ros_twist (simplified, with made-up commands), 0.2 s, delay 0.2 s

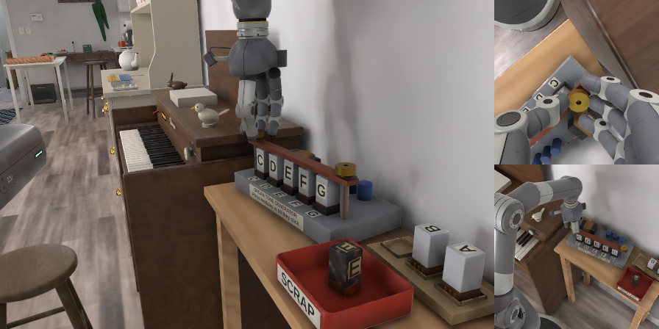R 562 175 933, 0 0 -100, 47 88 0, 23, tips 0 -22 175, 30 15 177, 0 25 179, -30 14 176. Camera 436 -642 1130, 12 94 -32, 99 -14 -4

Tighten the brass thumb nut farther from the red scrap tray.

twist: {linear: {x: -0.001, y: 0.005, z: 0.000}, angular: {x: -0.01, y: 0.01, z: -1.96}}
gripper: {position: 0.009}
thumb: {thumb_x: 0.000, thumb_y: 0.000, thumb_z: 0.000}
index: {index_x: 0.000, index_y: 0.000, index_z: 0.000}
middle: {middle_x: 0.000, middle_y: 0.000, middle_z: 0.000}
ring: {ring_x: 0.000, ring_y: 0.000, ring_z: 0.000}
